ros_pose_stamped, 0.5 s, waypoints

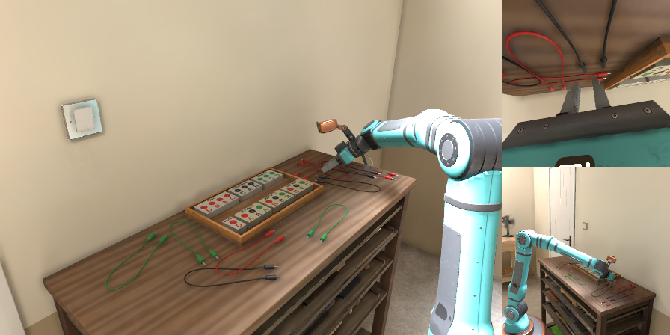R 760 -232 48, 61 41 -68, -56 83 0, 24. Base. Camera -187 695 632, 77 -48 -41, -54 -84 -1
pose: {position: {x: 0.7599, y: -0.2319, z: 0.0483}, orientation: {x: -0.266, y: 0.876, z: 0.119, w: 0.383}}
gripper: {position: 0.0238}
base: {forward: 0.0000, left: 0.0000, turn_left: 0.000}

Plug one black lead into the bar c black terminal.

pose: {position: {x: 0.7581, y: -0.2336, z: 0.0175}, orientation: {x: -0.261, y: 0.844, z: 0.142, w: 0.448}}
